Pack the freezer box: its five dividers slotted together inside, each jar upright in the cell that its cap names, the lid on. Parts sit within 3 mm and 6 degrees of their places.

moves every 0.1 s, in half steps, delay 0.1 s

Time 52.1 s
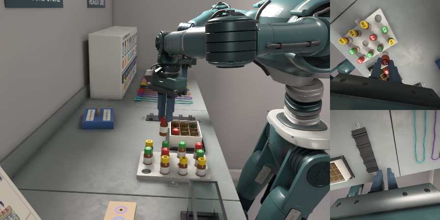C519 R522575552500600500502500600014e563504612 L505578460499600500429500570019e526514391

L533502592
L529502581
L520502559
L512502536e490494530
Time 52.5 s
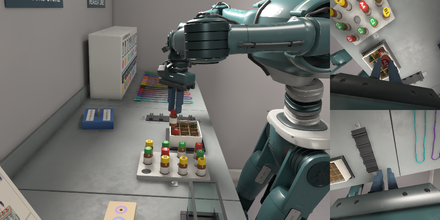C519 R522575552500600500502500600014e563504612 L512578479500600500429500570019e520516406

L506500515e496496512
Le499496503
L500500500
hold
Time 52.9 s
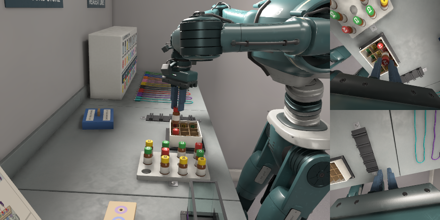C519 R522575552500600500502500600014e563504612 L513578482500600500429499570019e519515408

hold
hold
L499516498
L501532497
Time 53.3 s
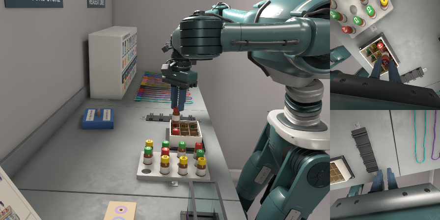C519 R522575552500600500502500600014e563504613 L513580482500600500429500570019e519515408

L502542499
L503546501
L500546500
L500542500
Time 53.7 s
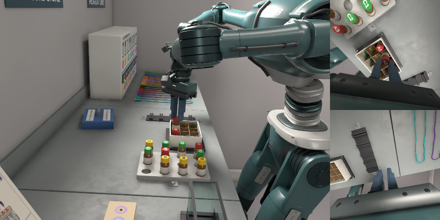C519 R522575552500600500502500600014e563504613 L513589482500600500429500570019e520520408

L500534500
L500524500
L500512500
hold
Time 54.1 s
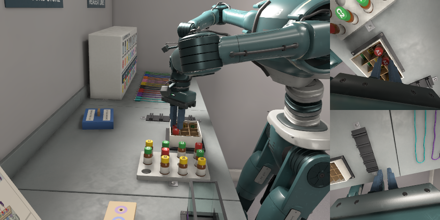C519 R522575552500600500502500600014e563504613 L513595482500600500429500570019e520523409

hold
L500500500
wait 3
L500500500500500500510
hold
hold
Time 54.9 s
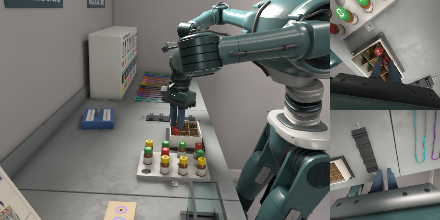C519 R522575552500600500502500600014e563504613 L513595482500600500429500570025e520523409

hold
L500492500
L501474497
L509462484500502500504
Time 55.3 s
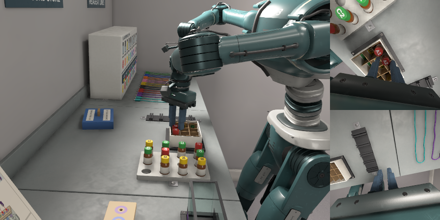C519 R522575552500600500502500600014e563504613 L513594482500600500429500570029e520523409

L523468448
L537482417
L544494402
L548498401
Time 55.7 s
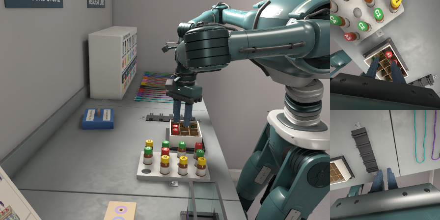C519 R522575552500600500502500600014e563504613 L518588472499600500430499571033e523519398

L544500408
L537502422
L523508448
L513510473
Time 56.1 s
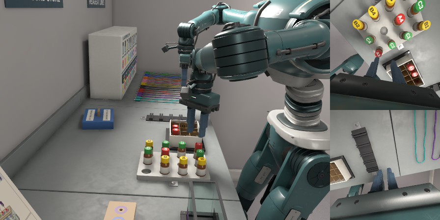C519 R522575552500600500502500600014e563504613 L528588450499600500429499571033e536518376

L505506490
L501502497
hold
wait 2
L500514500
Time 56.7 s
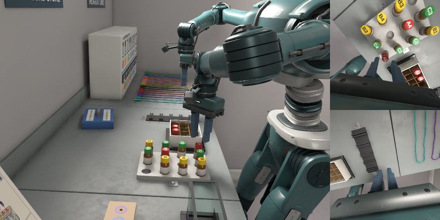C519 R522575552500600500502500600014e563504613 L529589448499600500429500571033e537518375

L501526502499500498500
L501526502
L500520500
hold
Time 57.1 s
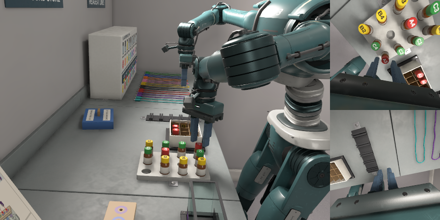C519 R522575552500600500502500600014e563504613 L529594448500600500429501571033e537521376

L500504500
hold
L500500500500500500466
hold
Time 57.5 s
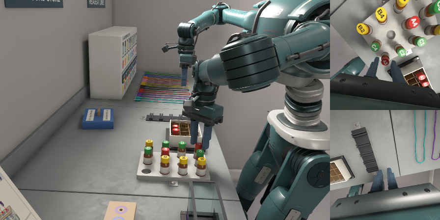C519 R522575552500600500502500600014e563504613 L529595448500600500429500571033e537521376

hold
hold
hold
hold
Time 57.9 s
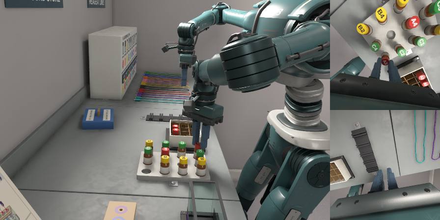C519 R522575552500600500502500600014e563504613 L529595448500600500429500571019e537521376

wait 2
L500482500
L500460500e500476496
L498436501e500458494
L497422508
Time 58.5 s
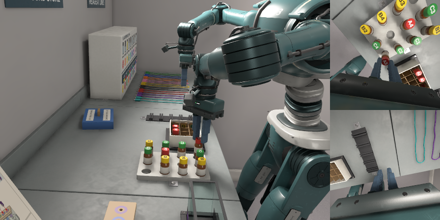C519 R522575552500600500502500600014e563504613 L529586448500600500429500571019e537516375

L487438539
L474466572
L464488591
L463500593
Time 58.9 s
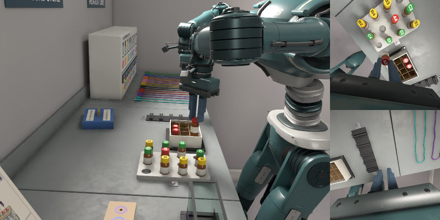C519 R522575552500600500502500600014e563504612 L525577459501600500430501571019e531512383

L463504595503498501500
L463506595
L467504587
L471504575501500502500
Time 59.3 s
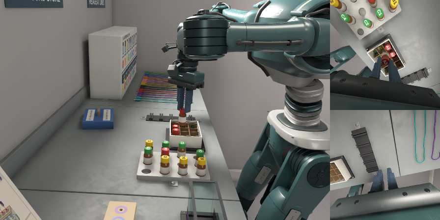C519 R522575552500600500502500600014e563504612 L517578480501600500429500570019e521514403

L479504553
L489502532
L494500513
L497500503
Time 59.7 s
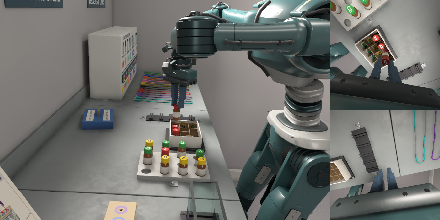C519 R522575552500600500502500600014e563504612 L514578490500600500429500570019e518515415

hold
hold
hold
L500516500
L500532500
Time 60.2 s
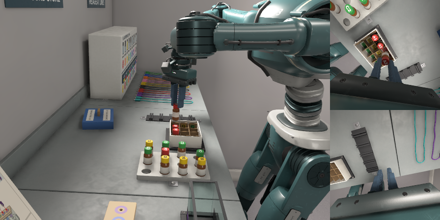C519 R522575552500600500502500600014e563504613 L513580490500600500429500570019e518516415

L502542499
L502546499e500514506
L500548500e500514506
L500544500e502524506
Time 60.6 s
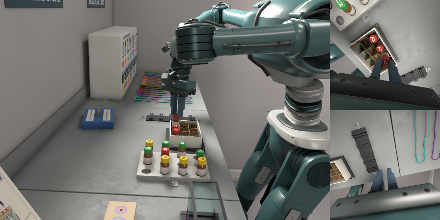C519 R522575552500600500502500600014e563504613 L513589490500600500429500570019e518519416

L500534500
L500522500
L500512500
hold
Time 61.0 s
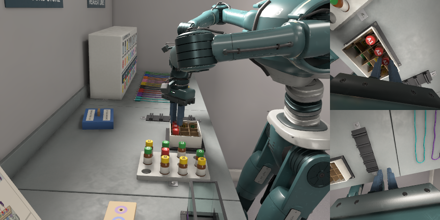C519 R522575552500600500502500600014e563504613 L513595490500600500429500570019e518523417

L500502500
hold
L500502500500500500510
hold
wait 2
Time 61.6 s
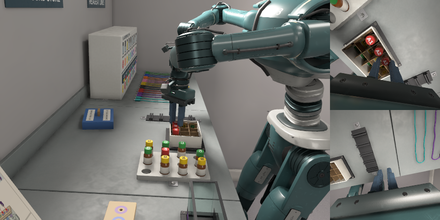C519 R522575552500600500502500600014e563504612 L513595490500600500429500570029e518523417

L500496500
L500482500
L498466494500500500504
L493466464
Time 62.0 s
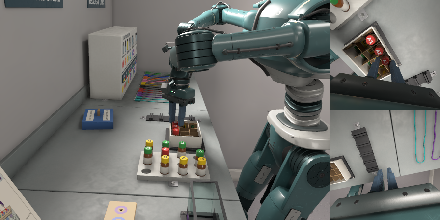C519 R522575552500600500502500600014e563504612 L513592490500600500429500570031e518521416

L490474433
L486486411
L485494403
L485500399
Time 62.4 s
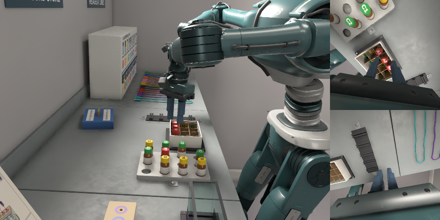C519 R522575552500600500502500600014e563504613 L511588475500600501429500570033e522518399

L485500399
L484500401500502500500
L484500401
L485500409
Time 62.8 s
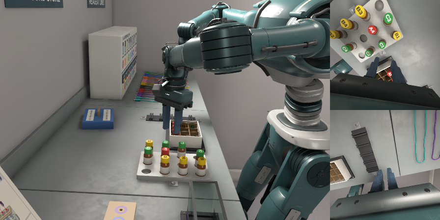C519 R522575552500600500502500600014e563504613 L507587453500600501430499571033e533516381

L487502421e540488453
L493506447
L495508470
L498508488
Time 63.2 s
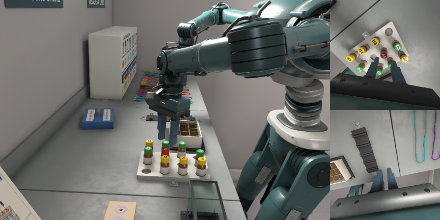C519 R522575552500600500502500600014e564504613 L505588438500600501430499571033e539515373

L499504496
hold
hold
hold
L500512500
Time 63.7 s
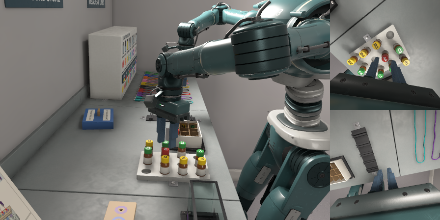C519 R522575552500600500502500600014e563504613 L505589437500600500430500571033e540515373

L501524502
L501526502497498499500
L501520502
L500510500500500500500
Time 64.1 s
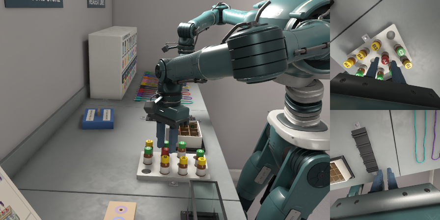C519 R522575552500600500502500600014e563504613 L505594437500600499429501570033e538517374

hold
hold
L500500500500500500466
hold
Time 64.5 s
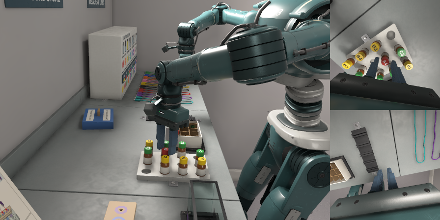C519 R522575552500600500502500600014e563504613 L505594437500600500429500571028e539517374

hold
hold
hold
hold
L500480500
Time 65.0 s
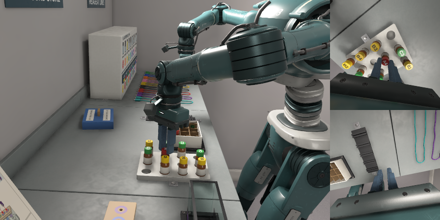C519 R522575552500600500502500600014e563504613 L505594437500600500429500570019e539517374

L501456502
L500430506
L502420516
L507442551
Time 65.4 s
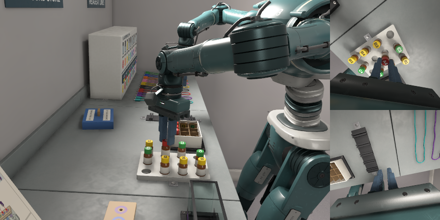C519 R522575552500600500502500600014e563504613 L505583438500600500429500570019e539512373

L514474587
L516494603e441494576
L515502608e443498581
L513504608e449504586
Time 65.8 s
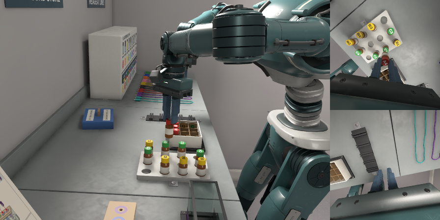C519 R522575552500600500502500600014e563504612 L508577457500600499429501571019e527511388

L515504606e456506592
L515504608
L515504606
L514502598
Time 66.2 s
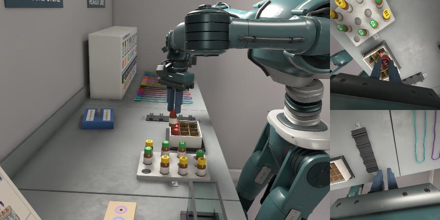C519 R522575552500600500502500600014e563504612 L511578477500600499429501570019e520512404

L512502587503500501500
L509502563
L505500536501500502500
L502500516
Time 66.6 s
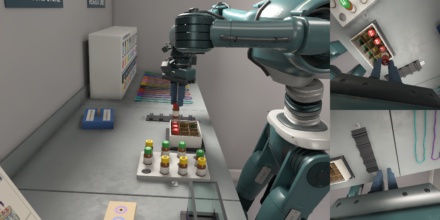C519 R522575552500600500502500600014e563504612 L513579496500600500429500570019e517513422

hold
L500500500
hold
hold
L500514500
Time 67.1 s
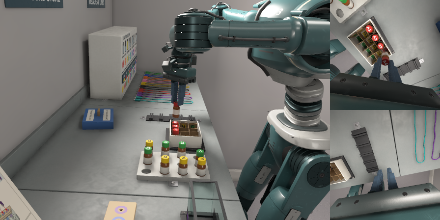C519 R522575552500600500502500600014e563504612 L514579498500600500429500570019e517514424

L499530498
L499542498
L499546498
L500546500502500499500
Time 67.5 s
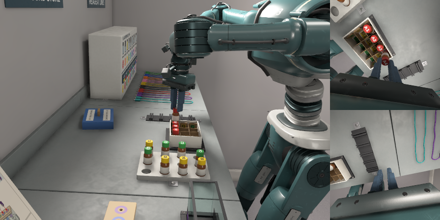C519 R522575552500600500502500600014e563504613 L513587498500600500429500570019e517518424

L500542500
L500534500
L500522500
L500512500
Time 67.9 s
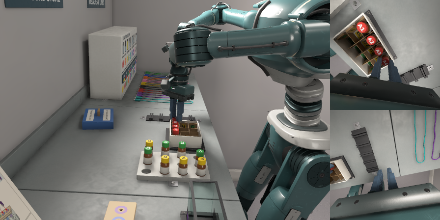C519 R522575552500600500502500600014e563504613 L513594498500600501429500570019e517522425

hold
hold
L500500500
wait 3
L500500500500500500510
hold
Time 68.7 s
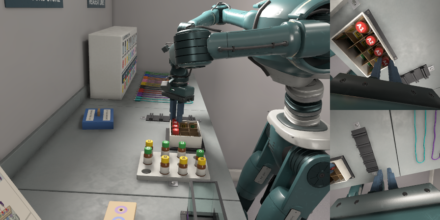C519 R522575552500600500502500600014e563504613 L513595498500600501429500570019e517522425

hold
hold
hold
L500486500
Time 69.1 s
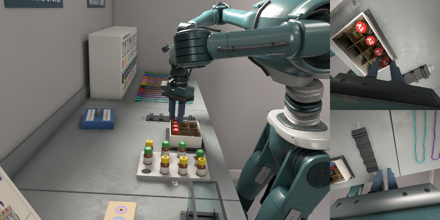C519 R522575552500600500502500600014e563504613 L513595498500600500429500570029e517522425

L499470498500500500504
L489468472
L476474443
R500500500 L466484421
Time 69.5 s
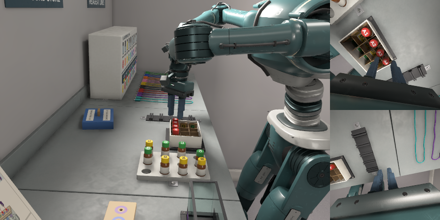C519 R522575552500600500502500600014e563504613 L511588492500600501429500570033e517518418

L461494410
L462498405
L463500407
L461500408
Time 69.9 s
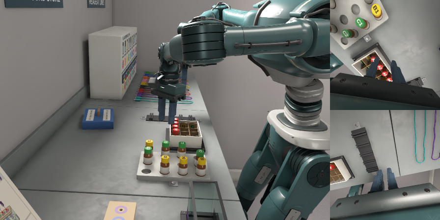C519 R522575552500600500502500600014e564504613 L504587474500600501429499570033e520517404

L460500406497502499500
L465500415
L469502424500500500500
L478506446
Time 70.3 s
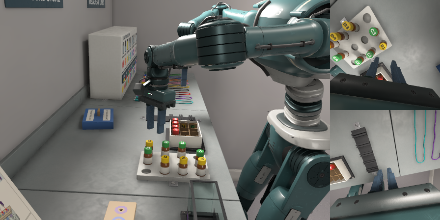C519 R522575552500600500502500600014e564504613 L495588453500600500430500571033e528516387

L488510468
L494508485
hold
hold
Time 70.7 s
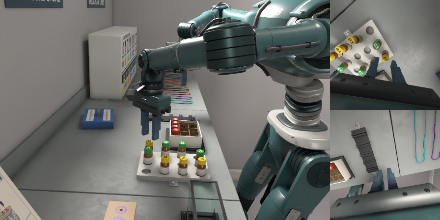C519 R522575552500600500502500600014e564504613 L493589448500600500429500571033e530516385

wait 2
L499514503
L501526502
L501526502
L501518502498500501500
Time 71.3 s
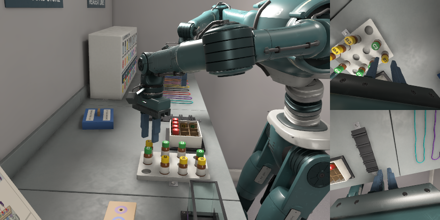C519 R522575552500600500502500600014e564504613 L493592449500600500429500571033e529518386

L501510502
L500504500
hold
L500500500500500500466
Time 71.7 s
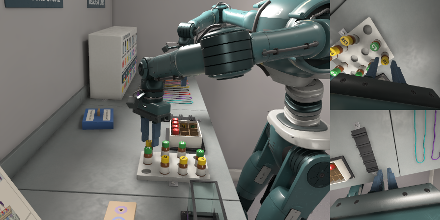C519 R522575552500600500502500600014e564504613 L493594449500600500430500571033e529519386

hold
hold
hold
hold
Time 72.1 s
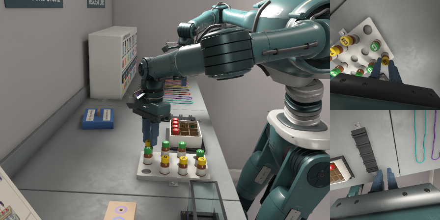C519 R522575552500600500502500600014e564504613 L493594449500600500429500571020e529519386

hold
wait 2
L500480500
L500456500
L503430503e502460493
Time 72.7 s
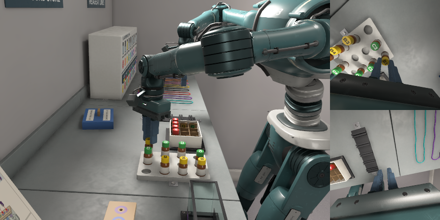C519 R522575552500600500502500600014e564504613 L493590449500600500430500571019e529517386

L512418510
L539440534
L567474558
L580496570
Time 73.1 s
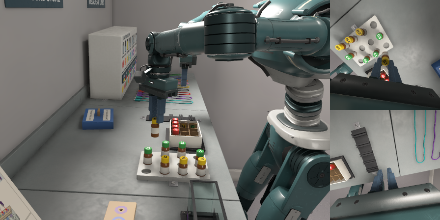C519 R522575552500600500502500600014e564504613 L501578456500600500430500571019e528510387

L580504570
L576506565502498499500
L567504558
L549502544
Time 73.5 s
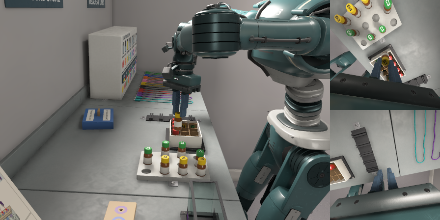C519 R522575552500600500502500600014e564504613 L518578470500600500429500570019e523512396

L530502527
L513502512
hold
hold
